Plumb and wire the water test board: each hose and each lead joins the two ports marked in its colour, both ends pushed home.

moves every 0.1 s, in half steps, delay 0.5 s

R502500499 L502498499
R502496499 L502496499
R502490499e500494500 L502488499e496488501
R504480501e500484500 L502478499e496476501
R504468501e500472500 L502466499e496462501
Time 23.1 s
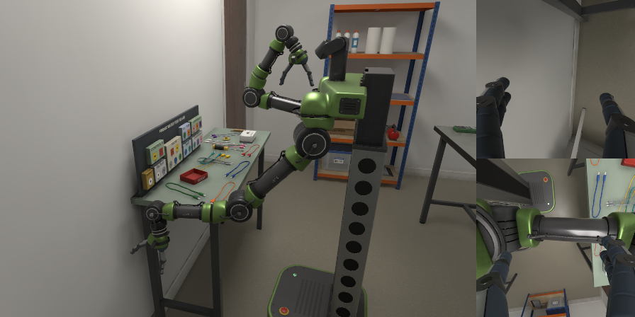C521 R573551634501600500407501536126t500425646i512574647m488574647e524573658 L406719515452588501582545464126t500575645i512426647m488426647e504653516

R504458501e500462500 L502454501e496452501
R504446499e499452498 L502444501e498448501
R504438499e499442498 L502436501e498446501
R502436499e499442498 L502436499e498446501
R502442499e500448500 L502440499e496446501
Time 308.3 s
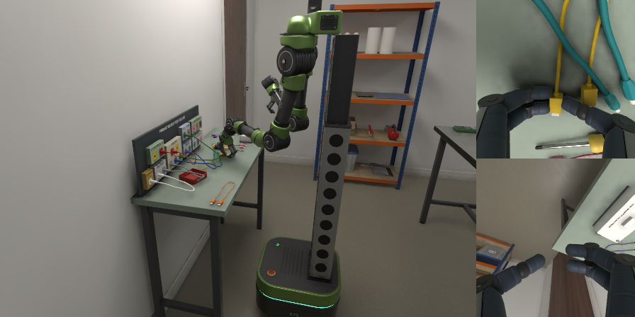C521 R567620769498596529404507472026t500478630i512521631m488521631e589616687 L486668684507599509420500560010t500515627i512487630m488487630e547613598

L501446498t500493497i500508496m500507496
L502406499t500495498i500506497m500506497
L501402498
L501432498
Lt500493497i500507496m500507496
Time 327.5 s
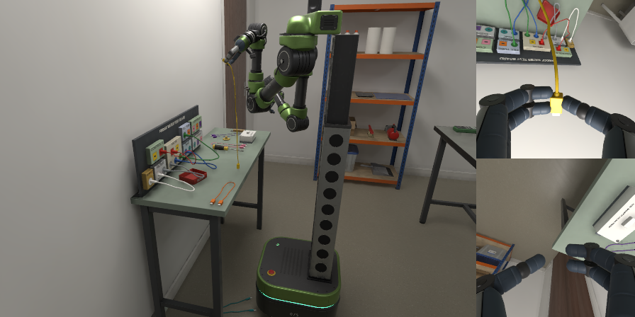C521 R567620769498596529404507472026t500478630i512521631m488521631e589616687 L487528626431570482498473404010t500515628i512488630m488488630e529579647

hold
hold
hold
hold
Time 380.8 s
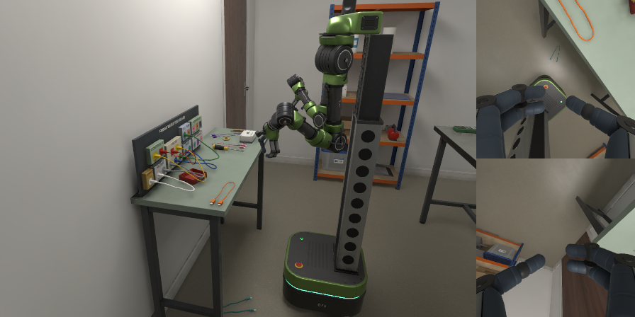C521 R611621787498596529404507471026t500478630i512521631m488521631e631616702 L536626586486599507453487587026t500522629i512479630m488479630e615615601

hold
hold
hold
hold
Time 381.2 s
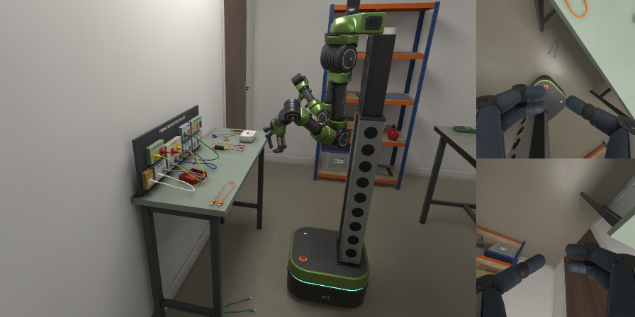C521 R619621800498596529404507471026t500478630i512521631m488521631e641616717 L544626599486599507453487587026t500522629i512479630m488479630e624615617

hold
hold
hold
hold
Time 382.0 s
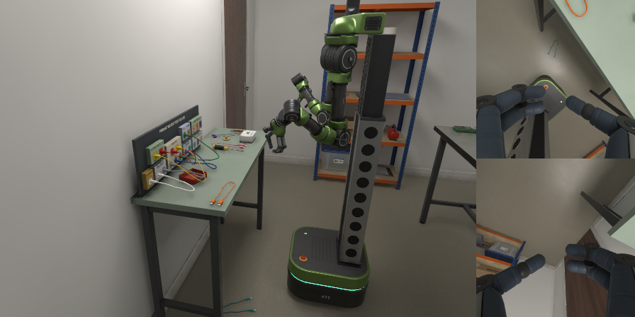C521 R619620799498596529404507471026t500478630i512521631m488521631e641616717 L544626598486599507453487587026t500522629i512479630m488479630e624615616

R502530499e499534502 L502530499e498536499
R502538499e499542502 L502538499e498542499
R502546499e500548500 L502546499e500548500
R502556499e501552498 L502556499e502550501
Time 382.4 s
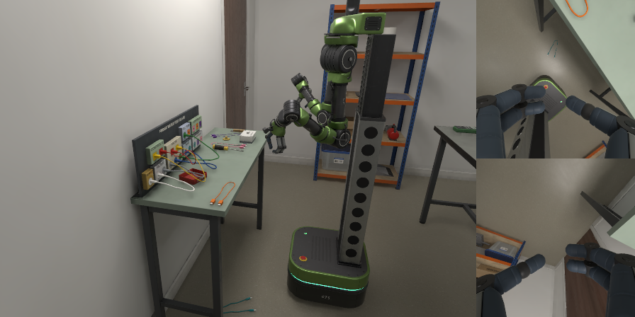C521 R619621799498596529404507471026t500478630i512521631m488521631e641616717 L543627598486599507453487587026t500522629i512479630m488479630e625616616

R502564499e504552493 L502564499e506552505
R502562499e505552494 L502562499e505552503
R502556499e501552498 L502556499e502552501
R502550499e500552500 L502552499e500552500
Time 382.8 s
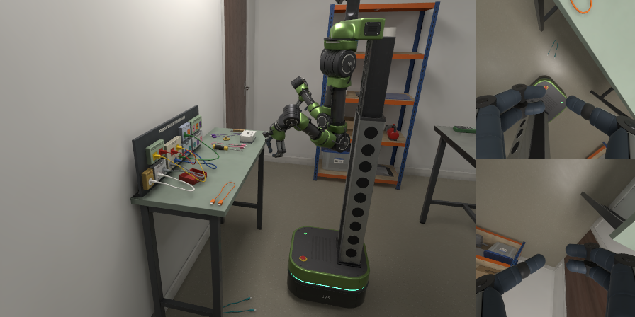C521 R619628799498596529404507471026t500478630i512521631m488521631e641623717 L544634598486599507453487587026t500522629i512479630m488479630e625622616

R502550499e500552500 L502550499e500552500
R502550499e500552500 L502552499e500552500
R502548499e500552500 L502550499e500552500
R501550498e500552500 L502552499e500552500
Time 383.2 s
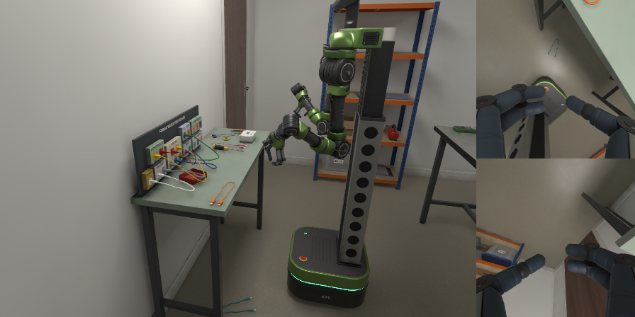C521 R619637799498596529404507471026t500478630i512521631m488521631e641630716 L544643598486599507453487587026t500522629i512479630m488479630e625629617

R501550498e500552500 L501550498e498552499
R502552499e500552500 L501552498e500552500
R502550499e500552500 L502550499e500552500
R502550499e499552502 L502550499e500552500
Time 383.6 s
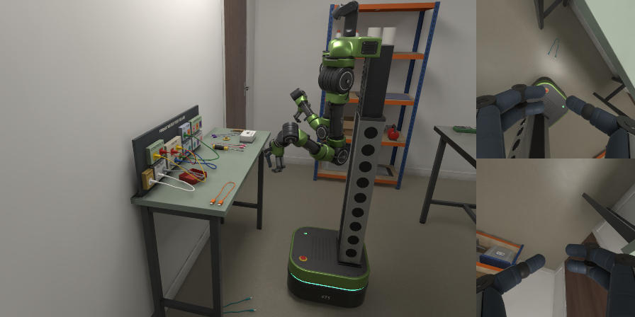C521 R619647799498596529404507471026t500478630i512521631m488521631e642641716 L544653598486599507453487587026t500522629i512479630m488479630e625640617

R502552499e500552500 L502552499e500552500
R500552500e500552500 L502550499e500552500
R500550500e500552500 L502550499e500552500
R502548499e499552502 L502548499e498552499
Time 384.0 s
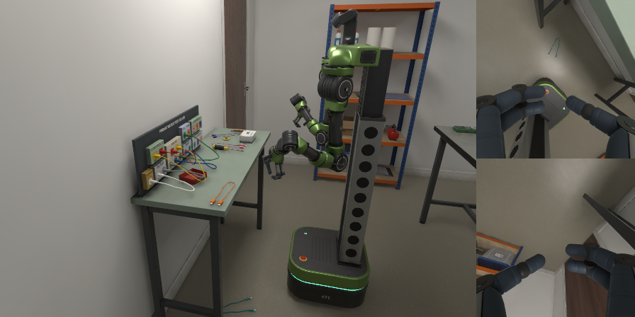C521 R619656799498596529404507471026t500478630i512521631m488521631e642650716 L544662597486599507453487587026t500522629i512479630m488479630e625649617

R502550499e500552500 L500552500e500552500
R502550499e500552500 L500550500e500552500
R501552498e500552500 L502552499e500552500
R501554498e500552500 L502552499e500552500
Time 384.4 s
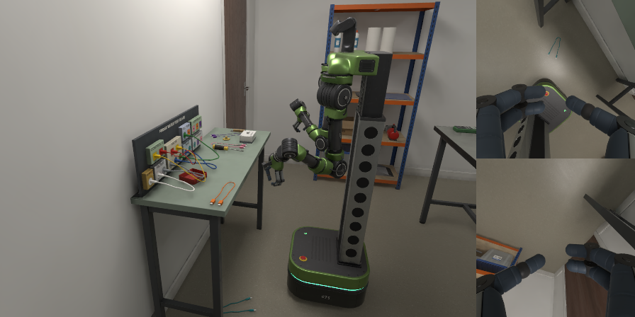C521 R619664799498596529404507471026t500478630i512521631m488521631e642657716 L544670598486599507453487587026t500522629i512479630m488479630e625656617

R502550499e500552500 L502550499e500552500
R502550499e500552500 L502550499e500552500
R502548499e499552502 L501550498e498552499
R502552499e500552500 L501552498e500552500
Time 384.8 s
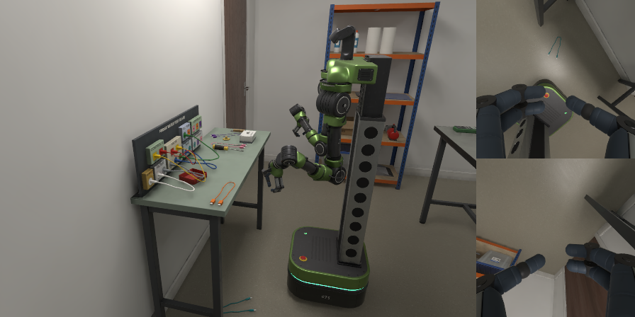C521 R619673799498596529404507471026t500478630i512521631m488521631e641666716 L544679598486599507453487587026t500522629i512479630m488479630e625665617

R500552500e500552500 L502552499e500552500
R500552500e500552500 L500552500e500552500
R502552499e500552500 L500552500e500552500
R502550499e500552500 L502550499e500552500
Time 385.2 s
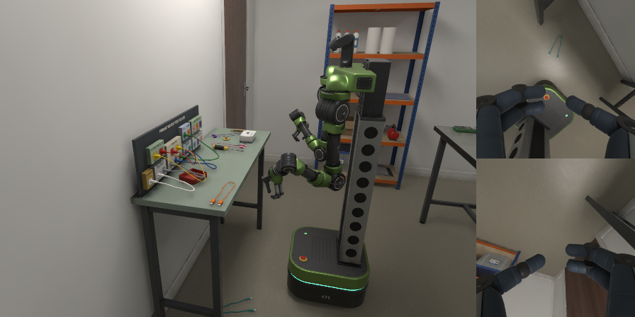C521 R619682799498596529404507471026t500478630i512521631m488521631e642675716 L544688598486599507453487587026t500522629i512479630m488479630e625674617

R502550499e500552500 L502550499e500552500
R502548499e499552502 L502548499e498552499
R502542499e497552505 L502542499e495554497
R502534499e496548507 L500534500e493548496
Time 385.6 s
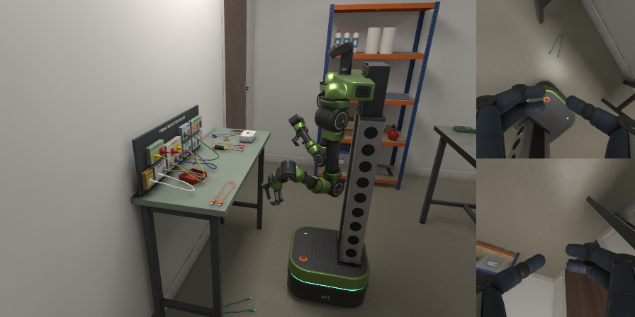C521 R619692799498596529404507471026t500478630i512521631m488521631e642686716 L544698598486599507453487587026t500522629i512479630m488479630e625685617

R499524498e495536506 L500524500e495536497
R499514498e499520502 L500516500e498520499
hold
R502504499
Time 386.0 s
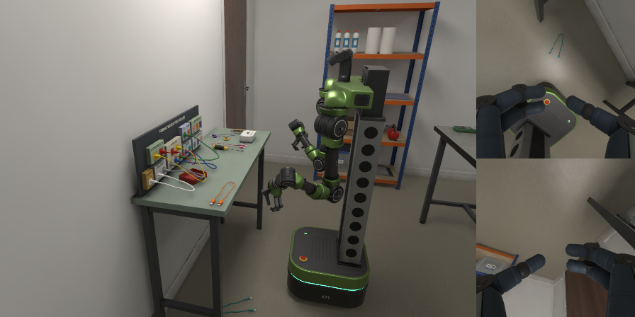C521 R619700799498596529404507471026t500478630i512521631m488521631e641693716 L544706598486599507453487587026t500522629i512479630m488479630e625692617

hold
hold
R502500499
hold
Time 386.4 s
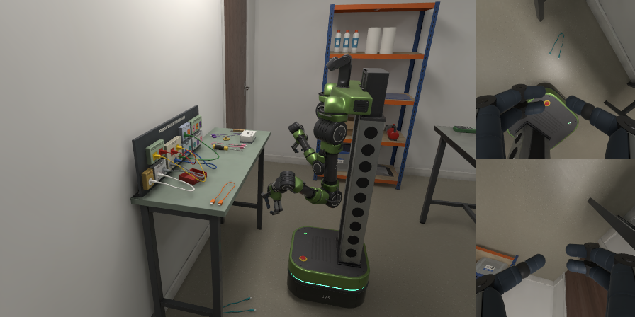C521 R619704799498596529404507471026t500478630i512521631m488521631e641700717 L543710598486599507453487587026t500522629i512479630m488479630e624699616

hold
R502502499 L502502499
R502510499e500510500 L502510499e500510500
R502520499e500520500 L502518499e500520500
R500528500e499532502 L501528498e498532501
R500536500e499538502 L501536498e498538501
R500544500e500546500 L502546499e500546500
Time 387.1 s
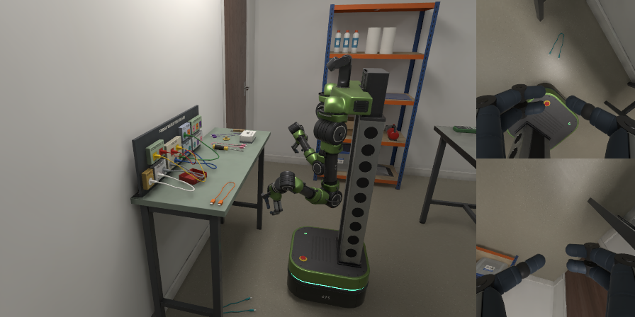C521 R619704799498596529404507471026t500478630i512521631m488521631e641700717 L543710598486599507453487587026t500522629i512479630m488479630e624699616

R502554499e501550498 L500554500e502550501
R502562499e504552493 L500562500e505552503
R502560499e505552494 L502560499e505552503
R501558498e503552495 L502558499e505552503
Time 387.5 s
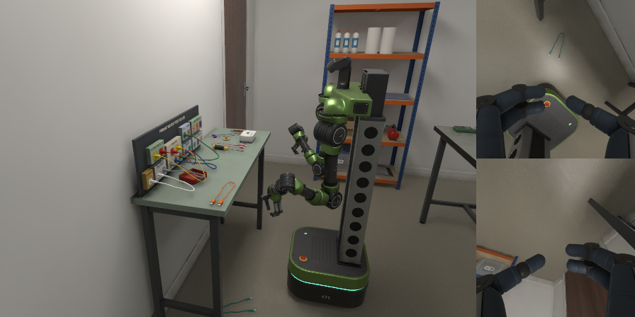C521 R619708799498596529404507471026t500478630i512521631m488521631e641704717 L544714598486599507453487587026t500522629i512479630m488479630e624703616

R502552499e500552500 L502554499e502552501
R500552500e500552500 L502552499e500552500
R500550500e500552500 L502552499e500552500
R500552500e500552500 L500552500e500552500
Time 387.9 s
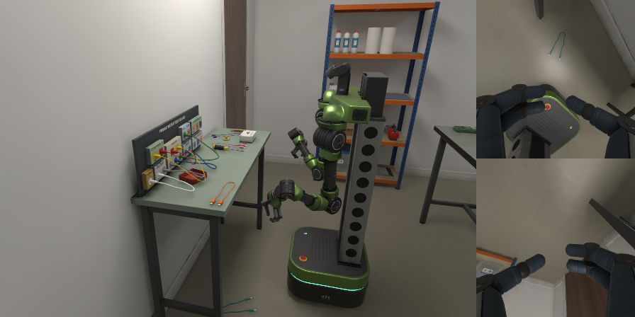C521 R619716799498596529404507471026t500478630i512521631m488521631e641711717 L543722598486599507453487587026t500522629i512479630m488479630e625710617

R502550499e500552500 L500550500e500552500
R502548499e500552500 L500548500e498552499
R502550499e500552500 L502550499e500552500
R500550500e500552500 L502550499e500552500
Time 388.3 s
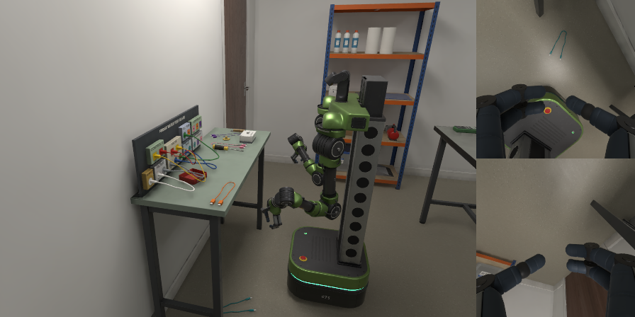C521 R619726799498596529404507471026t500478630i512521631m488521631e642720716 L544732598486599507453487587026t500522629i512479630m488479630e625719617

R500550500e500552500 L502550499e500552500
R500552500e500552500 L500552500e500552500
R502552499e500552500 L500552500e500552500
R502550499e500552500 L500552500e500552500
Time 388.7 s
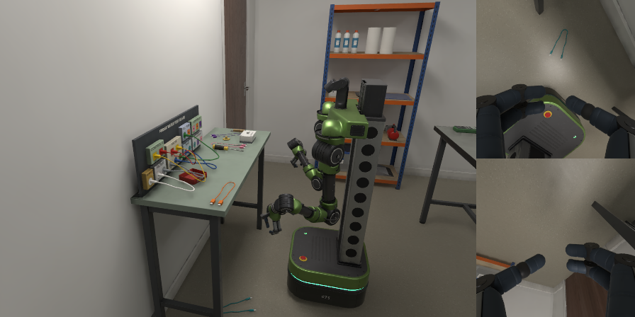C521 R619735799498596529404507471026t500478630i512521631m488521631e642729716 L544741598486599507453487587026t500522629i512479630m488479630e625728617

R502548499e500552500 L502550499e500552500
R499550498e500552500 L502552499e500552500
R499550498e500552500 L502550499e500552500
R500552500e500552500 L500552500e500552500
